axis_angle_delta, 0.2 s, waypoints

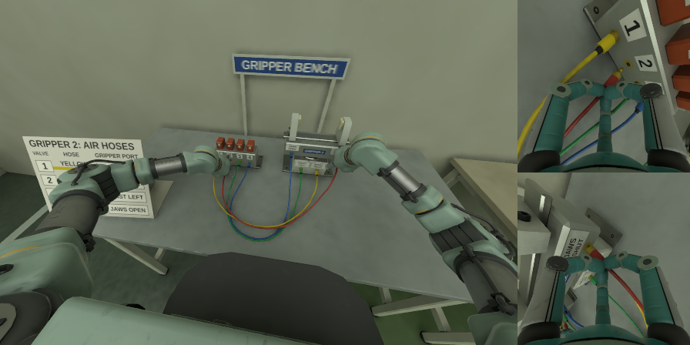R 651 -223 130, 61 0 -79, -79 0 -61, 1, tips 0 -7 130, 9 3 135, -9 2 135. L 631 241 44, 61 -3 -79, 79 -5 61, 1, tips 0 8 131, 8 -2 135, -9 -2 135. Base. Camera 104 12 612, 68 10 -73, 15 -99 0

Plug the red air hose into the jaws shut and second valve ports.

right position: 0.3 0.1 0.0; gripper: 0.0; thumb: 0.0 0.3 -0.3; index: -1.6 -0.7 -1.3; middle: 1.7 -0.7 -1.3
left position: 0.4 0.1 0.0; rotation: 0.08 -0.19 0.98 0.4; gripper: 0.0; thumb: 0.0 -0.3 -0.2; index: -1.3 0.5 -0.9; middle: 1.4 0.5 -0.9
base: 0.0 0.0 -0.1
